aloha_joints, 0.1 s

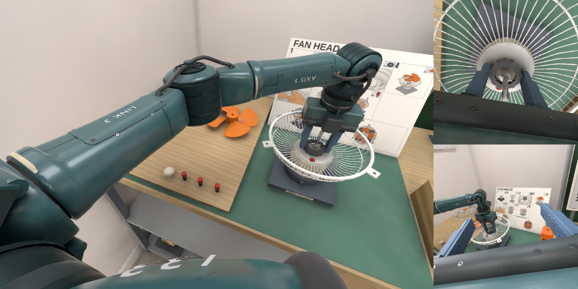R joints 16 39 57 140 -86 88 -3, 337 -331 1255, 86 50 -7, 50 -86 8, 110. L joints 87 -6 -83 51 -97 94 63, 540 -59 982, 0 0 -100, 12 -99 0, 50. Torso joints 414. Base. Head 23 45. Camera 105 31 1345, 66 28 -70, 39 -92 0
[1.513, -0.103, -1.446, 0.882, -1.701, 1.638, 1.099, 0.46, 0.284, 0.680, 0.988, 2.450, -1.492, 1.540, -0.058, 1.00, 0.414, 0.000, 0.000, 0.000, 0.399, 0.778]

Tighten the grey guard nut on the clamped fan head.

[1.519, -0.095, -1.459, 0.892, -1.680, 1.634, 0.619, 0.37, 0.285, 0.681, 0.988, 2.453, -1.492, 1.540, -0.055, 1.00, 0.414, 0.000, 0.000, 0.000, 0.398, 0.778]
